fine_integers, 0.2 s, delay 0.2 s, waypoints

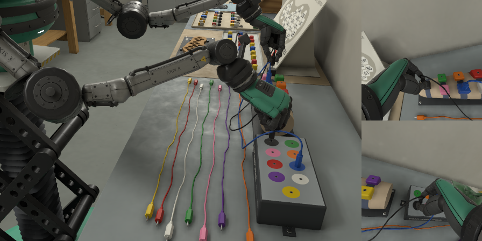R 673 -96 100, 15 22 -96, 95 -31 7, 1, tips 15 35 124, 16 57 126, 7 45 62, -10 43 55, -22 42 51. L 697 264 141, 11 -28 -95, -95 -31 -2, 0, tips 15 -37 124, 16 -57 126, 7 -45 62, -10 -43 56, -22 -42 51. Base. Camera 555 -814 508, -12 86 -49, 99 14 1
67268,-9578,10030,-24413,-17868,-3839,79,1534,3531,12382,1587,5696,12558,679,4525,6197,-1023,4301,5537,-2202,4193,5066,69710,26380,14150,23921,-17396,3843,0,1541,-3688,12420,1601,-5725,12552,686,-4505,6243,-1026,-4300,5584,-2222,-4229,5080,0,0,0

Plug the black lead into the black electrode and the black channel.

67259,-9588,9286,-24418,-17676,-3780,52,1697,5297,11725,1937,3850,11808,667,4527,6277,-1059,4313,5564,-2133,4102,5135,69710,26380,13550,23922,-17391,3844,0,1919,-6653,11015,2183,-2726,11048,684,-4502,6227,-965,-4175,5647,-2184,-4229,5068,1,-27,-3
